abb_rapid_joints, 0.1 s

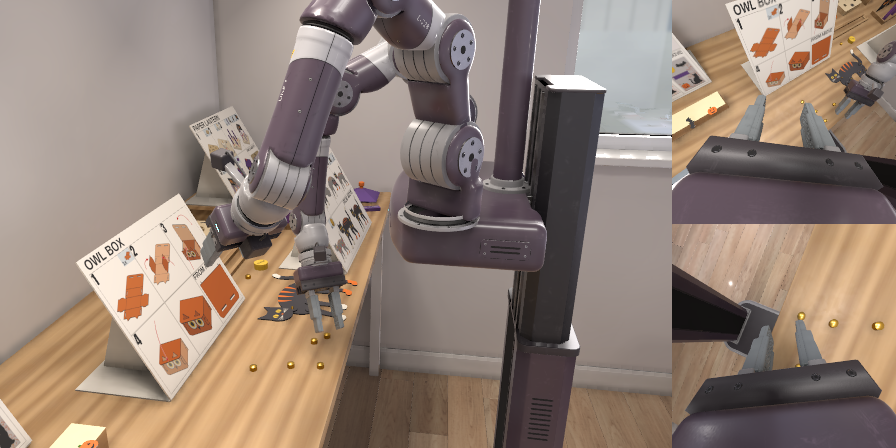R joints -27 39 63 72 78 36 8, 268 58 872, -30 49 -82, 85 52 0, 33. L joints 53 11 34 110 -117 -56 -148, 371 327 1133, 53 -52 -67, -69 -72 1, 50. Torso joints 846. Base. Camera 52 1136 1478, 17 -93 -33, -98 -18 0
T_ROB_R: MoveAbsJ [-26.7,39.4,63.4,72.1,78.1,35.5,8.5], vmax, fine, tool0;
T_ROB_R: g_MoveTo 33.2;
T_ROB_L: MoveAbsJ [53.0,11.3,33.5,109.6,-116.6,-55.5,-148.4], vmax, fine, tool0;
T_ROB_L: g_MoveTo 49.8;
Set_torso [846.0];
Set_base [0.0,0.0,0.0];

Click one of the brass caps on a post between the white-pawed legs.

T_ROB_R: MoveAbsJ [-25.6,37.1,69.2,70.7,89.3,37.2,4.7], vmax, fine, tool0;
Set_base [-0.2,0.2,0.0];
